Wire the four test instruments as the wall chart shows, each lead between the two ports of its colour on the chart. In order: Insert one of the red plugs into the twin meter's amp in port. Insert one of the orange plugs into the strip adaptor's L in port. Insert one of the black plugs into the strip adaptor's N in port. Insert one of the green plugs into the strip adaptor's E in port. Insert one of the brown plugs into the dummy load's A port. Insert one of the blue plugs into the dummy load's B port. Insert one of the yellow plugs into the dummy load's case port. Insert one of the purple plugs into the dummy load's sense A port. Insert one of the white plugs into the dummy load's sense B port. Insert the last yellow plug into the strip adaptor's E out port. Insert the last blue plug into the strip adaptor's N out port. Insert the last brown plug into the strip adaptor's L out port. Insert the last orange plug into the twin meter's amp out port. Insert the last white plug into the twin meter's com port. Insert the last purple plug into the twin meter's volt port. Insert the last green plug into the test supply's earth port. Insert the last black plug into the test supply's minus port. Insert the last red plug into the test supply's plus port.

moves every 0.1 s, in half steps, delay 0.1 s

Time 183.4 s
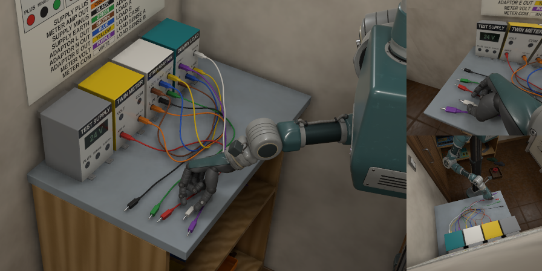C540 R512771518473583452414502551008t515530624i515564626m506543574r490540566l479539559e627722543

R505510496
R505504496
hold
hold
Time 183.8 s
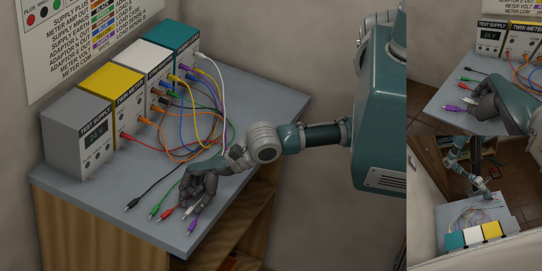C540 R512773518473584452414502551008t515531624i515564626m506543574r490540566l479539559e627722542

Rt500501501i500496500
Rt500504501i500494500
Ri501493500
Rt500506500i501493500
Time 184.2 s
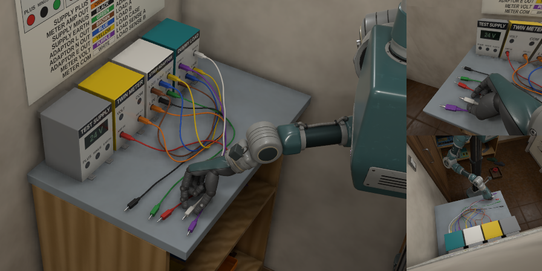C540 R512773518473584452414502551004t515532625i515560626m506543574r490540566l479539559e627722542

Rt499507499i501493499
Rt499503499i500497499
Rt500510497i502490497m500500499r500500499
Rt500516495i502485495m500500497r500500497l500500497
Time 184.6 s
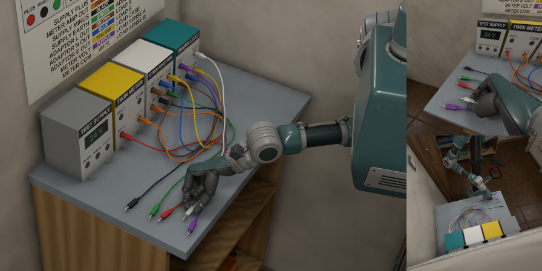C540 R513773518473584452414502551001t516534625i516557626m506543574r490540566l479539559e627722542

Rt501520493i503481493
Rm500500497r500500497
Rm500500497r500500497l501501498
Rm500500497r500500497l501501498
Rm500500497r500500497l500501498
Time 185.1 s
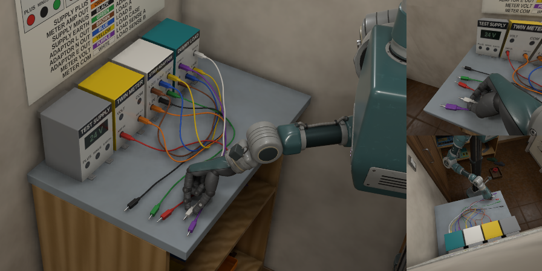C540 R512773518473584452414502551000t516535625i516555626m506544569r490540561l479540555e627722542

R499498498
R504468498498500496500m500500497r500500497l500500498
R509430500495504494500t501516495i503485494m500500497
R521398502487510482500t501515496i502486495m500500497r500501498l500501498e498482538
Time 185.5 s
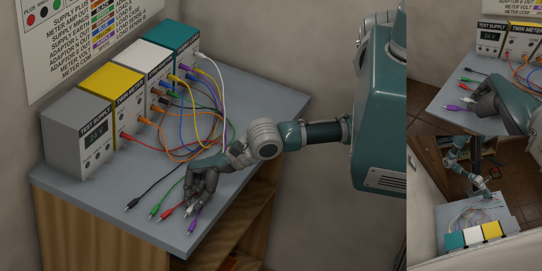C540 R513766518475583451415505552000t515535625i516556626m506544566r491540558l479541553e628721544

R530386508480516467500t502516495i503485494m500501497e483480550
R525390539474524463500t502518493i503483493r499501499l500501499e468478559
R513410571473532464500t502519493i503482493r499501499
R496442597476542471500l500500499
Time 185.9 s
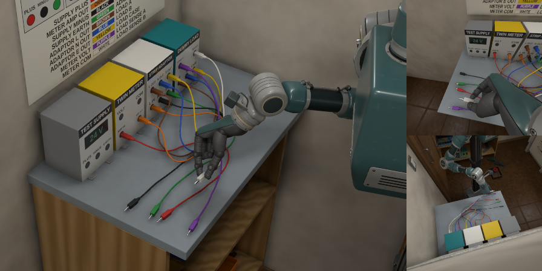C540 R518747524484580442426529561000t516536625i516556626m506545563r490541557l478542552e625718551

R484468604483552482500r500502499
R479488598491558491500
R482496585499560498500
R483500574508562503500
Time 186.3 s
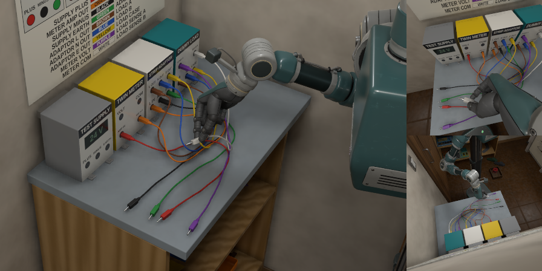C540 R514741544471576442457544579000t516536625i516556626m506545563r490543556l478542551e619718555

R482502566515562504500
R481506559519560502500
R479510556521560502500
R475514551522558499500e445526472
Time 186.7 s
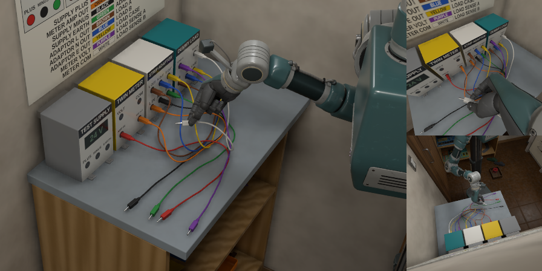C540 R509742561448580472499533595000t516536625i516556626m506545563r490543556l478542551e612725547

R472518548522558496500e433524474
R465526549523558494500e419522473
R458530543523554494500e408518472
R448526539519544493500e406508482
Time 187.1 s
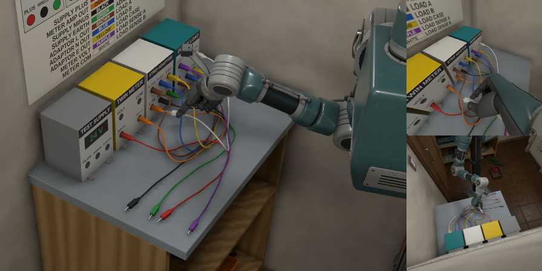C540 R503746572446584502533519592000t516536625i516556626m506545563r490543556l478542551e601728543

R442520538515532493500
R445510534507518497500t502516495i503484494
R454502525t502517494i503483493
R472498515t502518494i503482493
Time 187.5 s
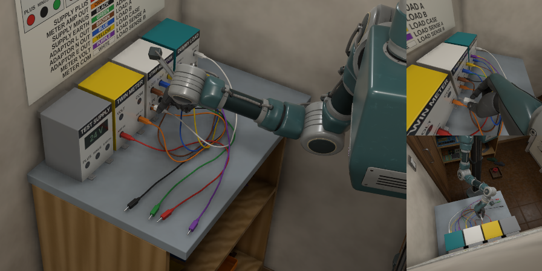C540 R491750581451585520551510585000t516536625i516556626m506545563r490543556l478542551e583729540

R489498505t502513496i502487495
Rt502509497i502491497
R501498497m500500501l500500501
Rr500500501
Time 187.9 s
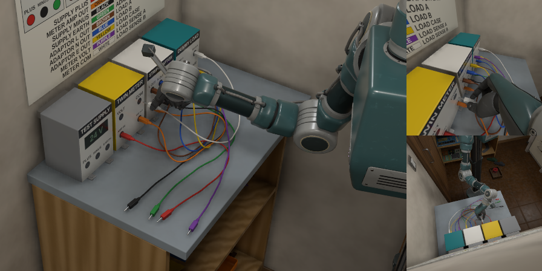C540 R488750582451585520551510585000t516535625i516556626m506545563r490543556l478542551e579728540

hold
Rt501511497i501489496
R497498499498504496500t501512497l501500500
R494498501497508493500i501488496r500500499
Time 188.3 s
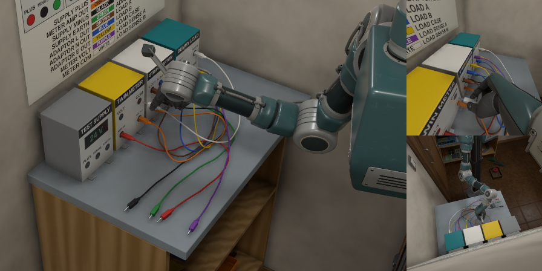C540 R488750582452585520552510585000t516535625i516556626m506545564r490543557l478542552e578728540

R490498502m500500499
R491498504l500500499
R493498503i502488496
R493498503
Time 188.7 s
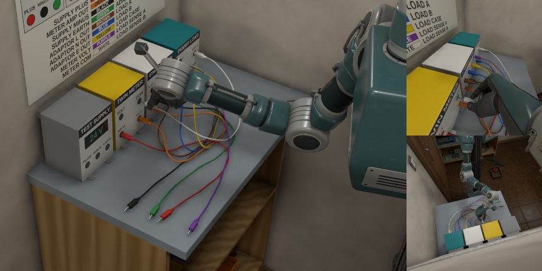C540 R486750583454587520554509583000t516535625i516556626m506545563r490543556l478542551e574727540

R490498502
R490498502
R491498504
R493498503t503514496i503486495
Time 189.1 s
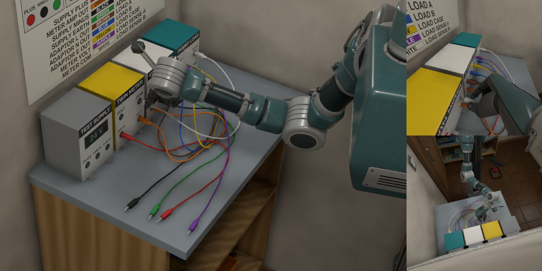C540 R484750584454587520555509583000t515535625i516556626m506545563r490543556l478542551e572726540

Rt504516495i503483494
Rt504518494i503481493
Rt503520493i503479491
R499498498t504522492i504477490
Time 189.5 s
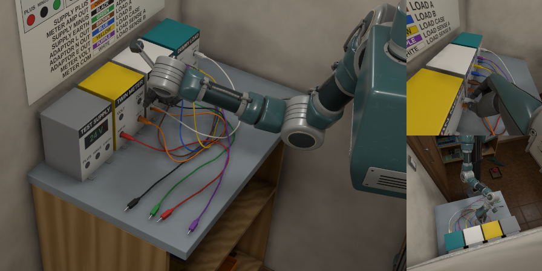C540 R484750585454587520555509583000t515536625i516556626m506545563r490543556l478542551e571726540

Rt504523491i504477489
R497498499t505532485i506469483
R496498500t505534484i506467482
R491498500
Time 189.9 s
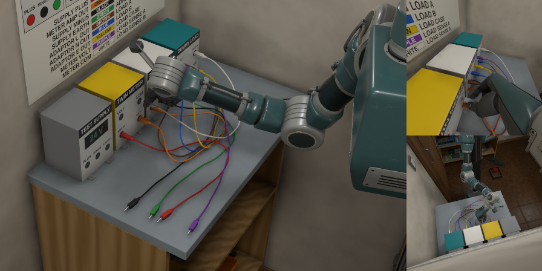C540 R484750585454587520555509583000t515536625i516556626m506545563r490543556l478542551e571726541

R486498502t507533484
R482498504
R478498506
R476498505
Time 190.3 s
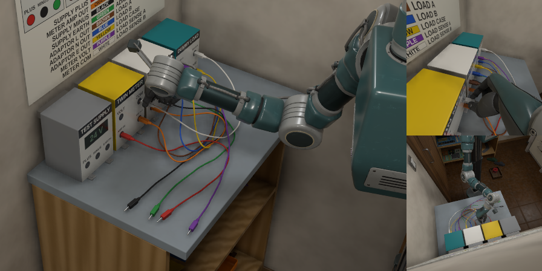C540 R483750585455587520555509583000t514537624i516556626m506545563r490543556l478542551e570725540

R474498505
R473498504t507532485
R474498501
R479498497
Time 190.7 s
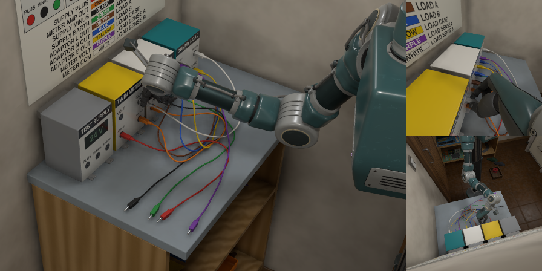C540 R481750586455587521555509583000t510539624i516557627m506545563r490543556l478542551e567725540

hold
hold
R494498496e506500508
R504496494t507523490i505472487e515502509
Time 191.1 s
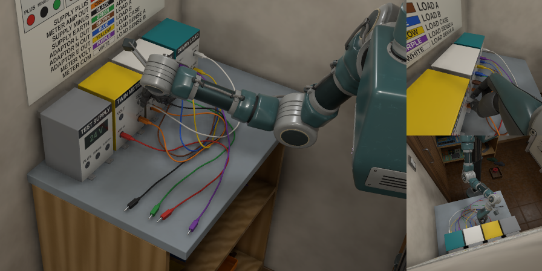C540 R480750586455587521556509583000t509540623i516559627m506545563r490543556l478542551e567724540

R506496493t502508497i502490497
R507490490t499500500i499500500
R514464483499494503500t499499500i499501500
R522438472497486503500t499498500i500500499
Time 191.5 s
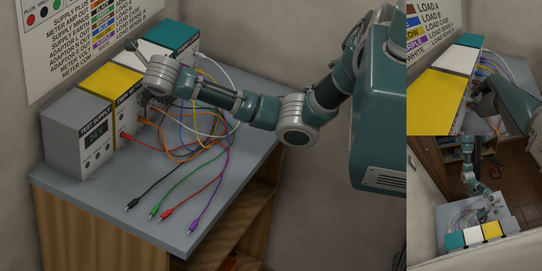C540 R481749585454587520554509583000t510539624i515562628m506545563r490543556l478542551e569725541

R530450440492468506500t500496500i500502499m500500501r500500501l500500501
R533484413488452508500t502492500i499506499m500499505r500500503l500499504e573518502
R536508400486444508500t504493500i499504499m500499504r500499503l500499503e589518503
R535514403487442506500t504495501m500499507r500498507l501498505e591510507
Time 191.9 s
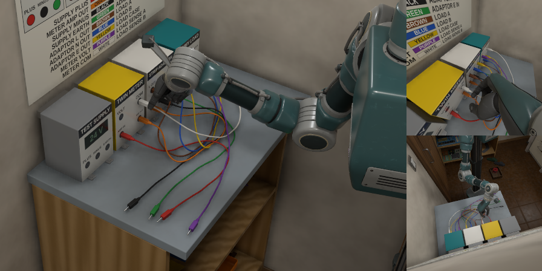C540 R487742571448585502531517593005t511533624i515563626m506544566r490542558l478541553e578727541

R535516409488440503500t503498501i500499500m500500504l500500503
R535516413492438502500i500499500m500501504r500500504l500500503
R536516415495438503500t501500500m500500502r500500502l500500502
R538514414499438503500m500500503r500500502e577480528
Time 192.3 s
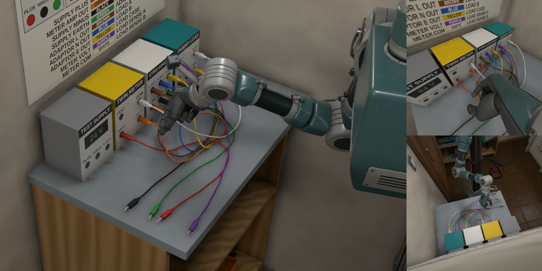C540 R495745549452583471484525596009t514530624i515564626m506544572r490541564l478540558e600728544

R538514414504438505500e571474535
R538516414507438506500m500500502l501500501
R537518413508440507500
R539520412511442510500
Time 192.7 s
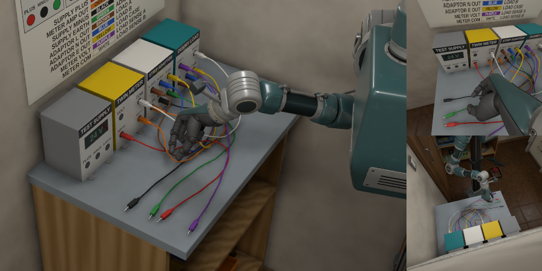C540 R503748533464583457449521583008t515530624i515564626m507544574r490541566l479540559e611724549

R540530409513442514500l500499501
R539540412512444516500
R532556426509450516500
R525568444507460515500
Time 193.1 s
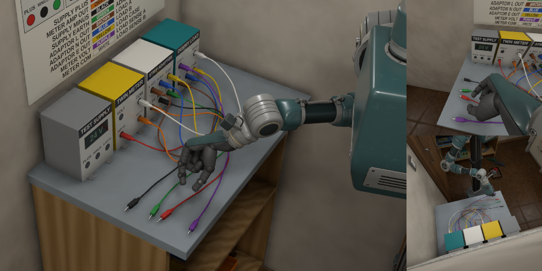C540 R511755515474584452418508557008t515530624i515564626m507543574r490541566l479539560e620719553

R516568464504476509500e511490506
R510556478502490504500e505498497
R504534489501496502500e504502494
R502516495
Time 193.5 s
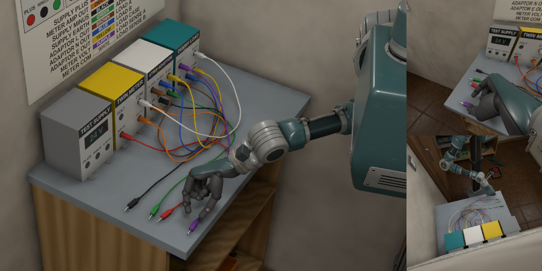C540 R514767508478584450410502544008t515530624i515564626m507543574r490541566l479539560e623717553

hold
hold
hold
R498510496
R499518494497500499500
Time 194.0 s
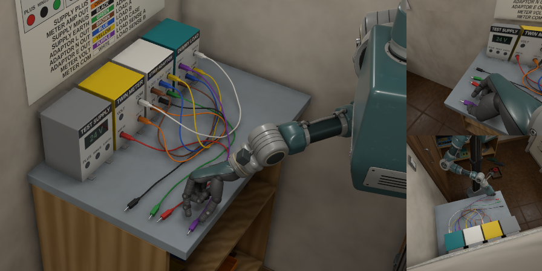C540 R515769508477584450410502544008t515530624i515564626m507543574r490541566l479539560e624718552

R500520496
R501518497
R501514497
R501508497
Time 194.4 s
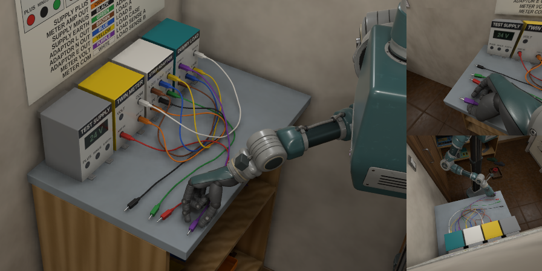C540 R515773507478583449410503543008t515530624i515564626m507543574r490541566l479539560e623718551

R499504498
Rt500502500i500497500
Rt500505500i500495500
Ri501495500
Rt500505500i501494500
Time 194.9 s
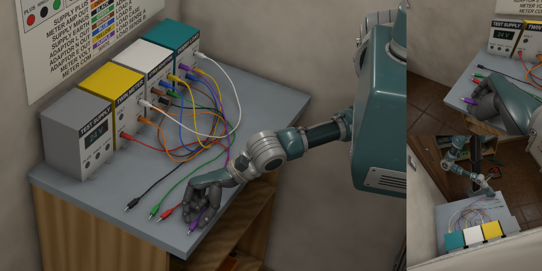C540 R514773507477583449410502543004t515533624i515561626m507543574r490541566l479539560e623719551

Rt500504500i501494500
Rt500501500i500498500
Rt500506498i501493497m500500499r500500499l500500499
Rt501512496i502487495m500500497r500500497l501500497
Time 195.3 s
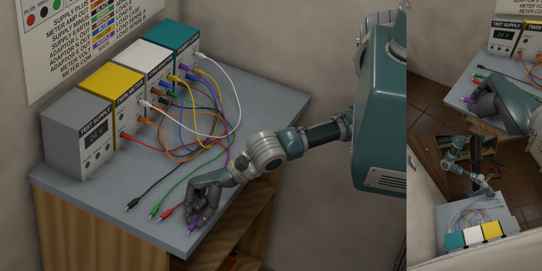C540 R514773507477583449410502543001t516535625i516558626m507543574r490541566l479539560e623719551

Rt501516494i503484493
Rm500500497r500500497l501501497
Rm500500497r500500497l501500497
Rm500500497l500500498
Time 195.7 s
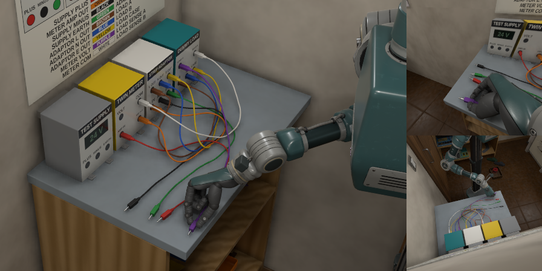C540 R515773507478583449410503543000t516536624i517556625m507544571r490540563l479539557e623719551

Rt501516495m500500497r500500497l500500498
R502496499
R504468498501502497500m500500497r500501497l500501498
R505434497497504493500t501513495i501487495m500500497l500501498
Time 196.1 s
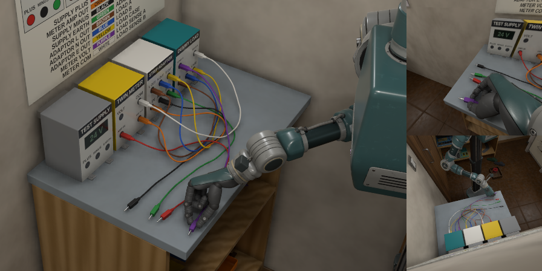C540 R515772507478583449410503544000t516536624i517556625m507544567r491540559l479540554e624718551

R514402498489510481500t501508497i500492497m500500497r499501498
R522390505483516468500t501510497i501490497m500501498r499501498l500501499e476476548
R513394529479524464500t502512496i502489496m500501498l500501499e460474556
R495408557476530463500t502514496i502487496r500501499
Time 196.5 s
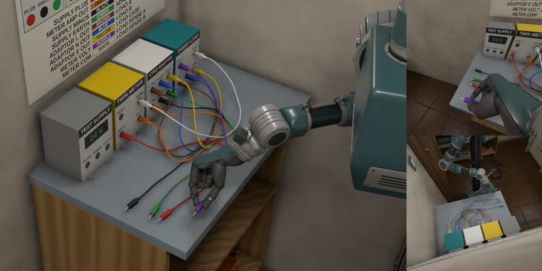C540 R517755508485582445415517549000t515535624i516557625m507544564r490542557l479541552e622716556

R476438577477540469500t502515495i502485494r500501499
R463464587481548478500i502484494
R461486582489554490500t502515495
R465494571497556497500
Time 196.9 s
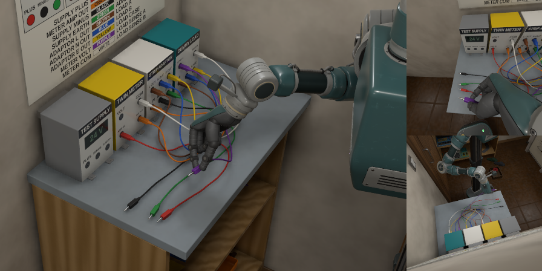C540 R512741525483575436441544568000t516536624i516557626m507545563r490543556l478541551e612714563

R471500562504558500500
R472500555510558502500
R472502550513558505500
R473504546515558504500
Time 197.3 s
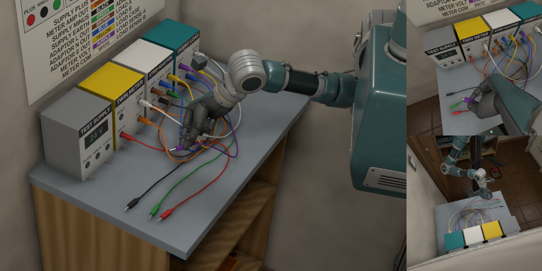C540 R506741537462576448469542585000t516536624i516557626m507545563r490543556l478541551e609718558

R473508541519558502500
R470510540521556502500e443528462
R468514537522556499500e435522464
R467520537520556495500
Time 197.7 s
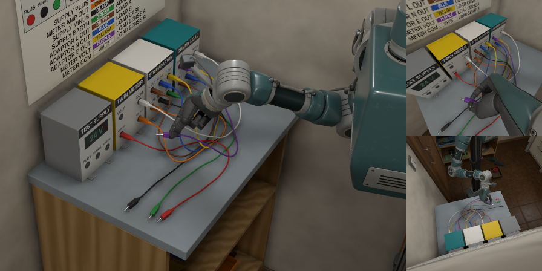C540 R499743548445580477505531595000t516536624i516557626m507545563r490543556l478541551e600725549

R462526533521554493500t501514496i502486495
R458528533521550493500t502515495i503484494
R451522532517540494500
R444516532511528495500t501513496i502486495
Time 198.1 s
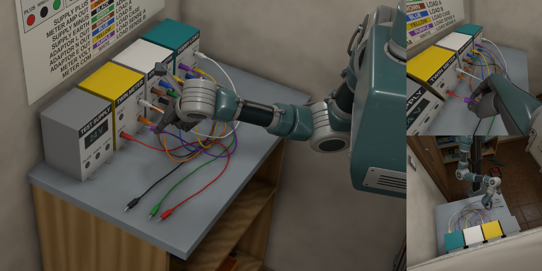C540 R491748557446583511542516589000t515536624i516557626m507545563r490543556l478541551e584729540

R449508528t501515495i502485494e435486497
R458502524502504499500i503484494e454486506
R476498515t502515495e475490507
R489496505t502511496i502489496
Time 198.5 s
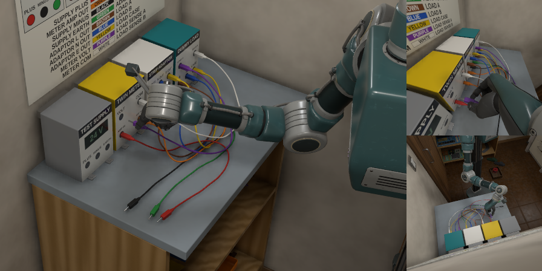C540 R480751564450584522553510584000t515536624i516557626m507545563r490543556l478541551e570727538

Rt501507498i500493498
Rm500500501r500500501
Rl500500501
R501500497t502507498i501492497
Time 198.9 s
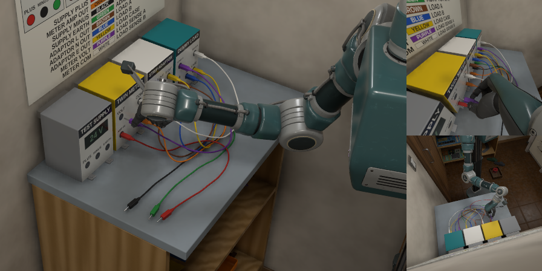C540 R478751565450584522553510584000t515536624i516557626m507545563r490542556l478541551e569726539

R501500497500502500500t502508498i501491497
R497498499499508498500t502509497
R494498501499512498500l501500499
R492498502499510498500t501509497i502491497m500500499r500501499
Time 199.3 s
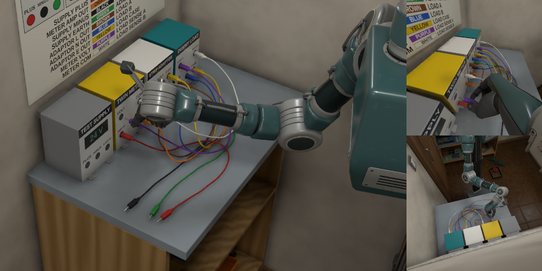C540 R478751565451584523555510583000t516535624i516557626m507545564r490543557l478542552e568726538

R492498502l500500499
R493498503i502490496
R491498504
R491498504
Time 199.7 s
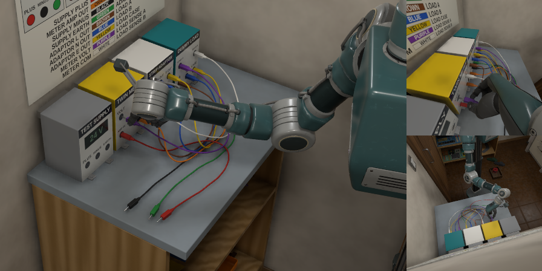C540 R476751566452585524559510580000t516536624i517557626m507545563r490543556l478542551e564725537

R491498504
R491498504
Rt502511496i501489496
Rt503513496i502487495
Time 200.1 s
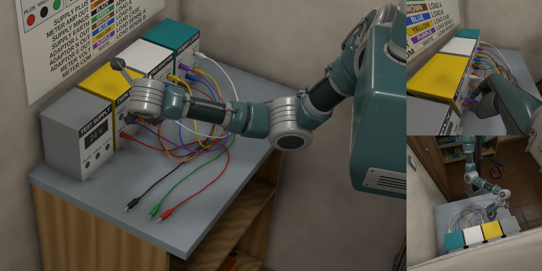C540 R474751567453585524559510580000t515536624i516557625m507545563r490543556l478541551e562724537

Rt504515495i503485494
Rt504516494i503483493
Rt505521492i504478491
R497498499t505529487i505470485
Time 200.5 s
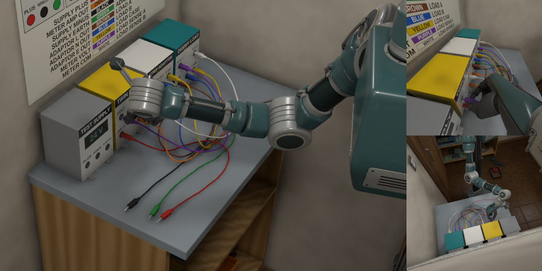C540 R474751568453585524559510580000t515536624i517557625m507545563r490543556l478541551e562724537

R496496500t505530486i506470484
R490496502i506470484
R486498504t506530486
R482498504
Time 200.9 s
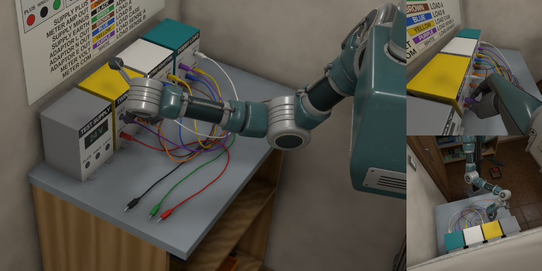C540 R473751568453585524559510580000t514538624i516557625m507545563r490543556l478541551e561724537

R478498506
R476496505
R475498503
R474498501t507528486i506468483
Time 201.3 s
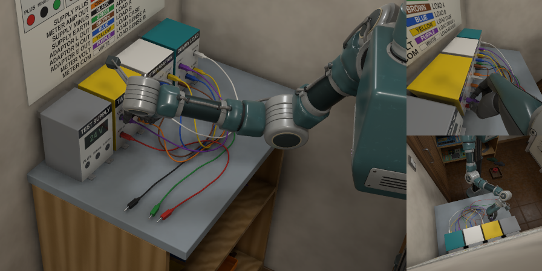C540 R472751569453585525560509580000t511539623i516557626m507545563r490543556l478541551e559723537

R476498500
hold
R483498497
hold
